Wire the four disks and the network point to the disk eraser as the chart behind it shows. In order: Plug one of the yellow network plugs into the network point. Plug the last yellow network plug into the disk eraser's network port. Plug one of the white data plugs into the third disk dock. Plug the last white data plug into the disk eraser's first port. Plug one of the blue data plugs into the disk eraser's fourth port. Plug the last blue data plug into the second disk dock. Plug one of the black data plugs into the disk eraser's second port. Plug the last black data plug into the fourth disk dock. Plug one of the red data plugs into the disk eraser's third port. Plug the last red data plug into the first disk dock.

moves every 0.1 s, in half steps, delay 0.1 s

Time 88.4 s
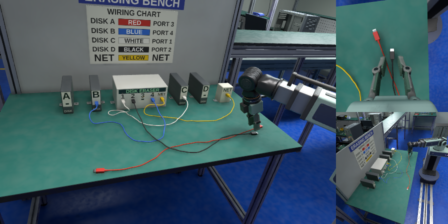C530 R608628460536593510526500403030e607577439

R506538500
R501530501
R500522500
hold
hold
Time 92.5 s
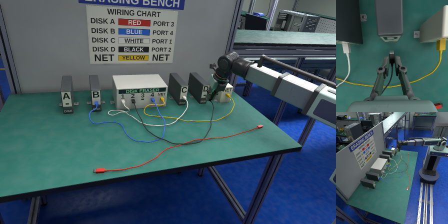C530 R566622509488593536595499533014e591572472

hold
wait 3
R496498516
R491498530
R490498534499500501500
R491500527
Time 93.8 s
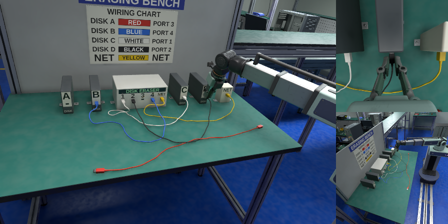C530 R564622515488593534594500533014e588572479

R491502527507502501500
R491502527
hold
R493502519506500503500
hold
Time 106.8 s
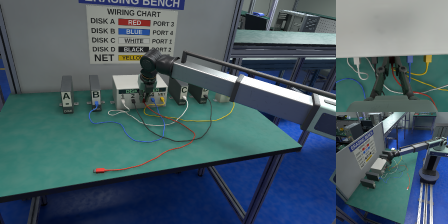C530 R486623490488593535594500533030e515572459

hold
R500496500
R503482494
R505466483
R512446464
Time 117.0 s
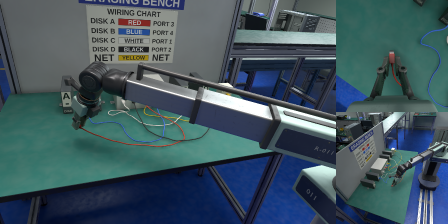C530 R431617425466590527562500578014e475568403

R434504581500546500500
R434506581501546501500
R437510584501546501500
R440512584500544500500
R446518583500544500500
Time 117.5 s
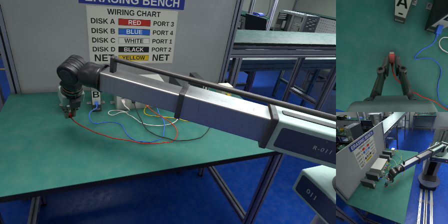C530 R419618440475590536583500556014e455569414

R454522578500540500500
R466524565500532500500
R479520549500522500500
R489512529500512500500
R496506513
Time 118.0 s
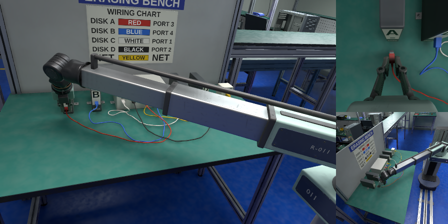C530 R410623454485590541594500534014e443573424

hold
hold
hold
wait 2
R496498513
R492498526501500499500
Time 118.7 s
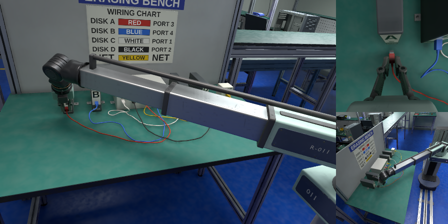C530 R410623456485590541594500533014e442573425

R491498530
R492498526
R493498519
R493500519
R493500519501500501500
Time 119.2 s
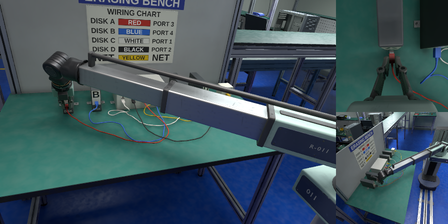C530 R408623461486590541594500533014e440573429

R493502521
R492502526504500501500
R491504527506500503500
R489504526
hold
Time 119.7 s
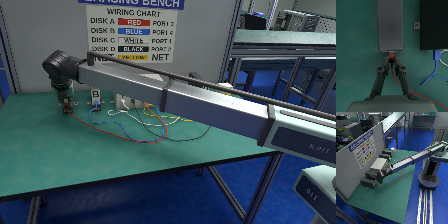C530 R408623462486590542594500533014e440573431

hold
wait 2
R496502510501500501500
R499502504
R500500500500500500500
R503500497
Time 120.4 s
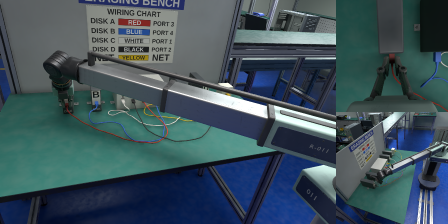C530 R408623463485590542594500533014e440573431

R503500497
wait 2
R501500501
R500498503499502499516
R499498504
hold
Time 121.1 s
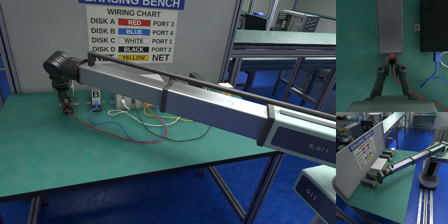C530 R408623463486590542595500532022e439573431

hold
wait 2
R501498499
R503486491
R507468481
R510446466
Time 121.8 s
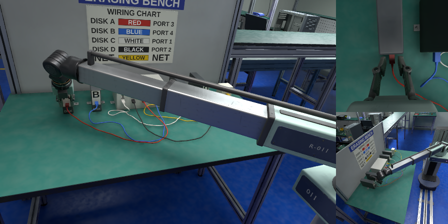C530 R408621462486590542595500532030e440571430

R516432451
R522428439
R525428430
R526434426
R524440429
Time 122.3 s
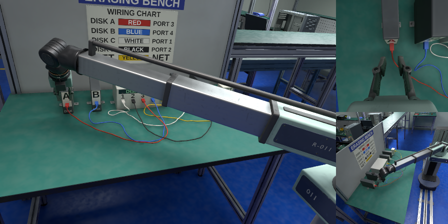C530 R412608451486590542595500532030e444558419

R520454441
R513468457
R508484477
R504492490
hold
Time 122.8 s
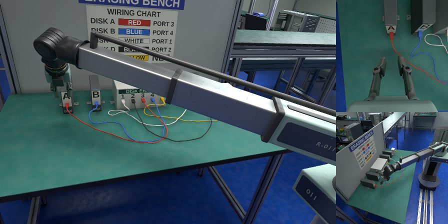C530 R415599441486590542595500532030e447552411

hold
hold
hold
hold
hold
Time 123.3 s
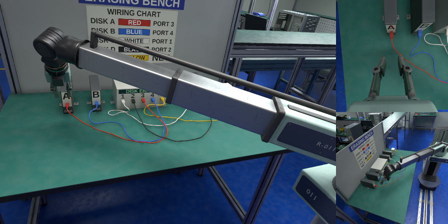C530 R415599441486590542595500532030e447552411

hold
hold
hold
hold
hold
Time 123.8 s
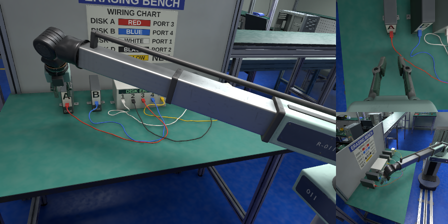C530 R415599441486590542595500532030e447552411

done
